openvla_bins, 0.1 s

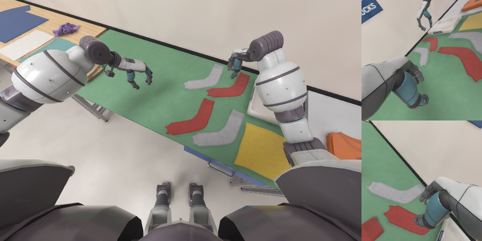R 298 -284 716, 0 45 89, 0 -89 45, 45, tips 22 26 153, 30 91 154, 6 91 154. L -210 -202 678, 0 46 89, -83 50 -26, 45, tips 21 -26 153, 30 -90 154, 6 -91 155. Base. Head 0 63. Camera 1514, 0 -46 -89

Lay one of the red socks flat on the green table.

128 128 128 128 128 128 95 128 128 128 128 128 128 128 128 128 128 128 128 128 128 128 96 128 128 128 128 128 128 128 128 128 127 118 129 128 128
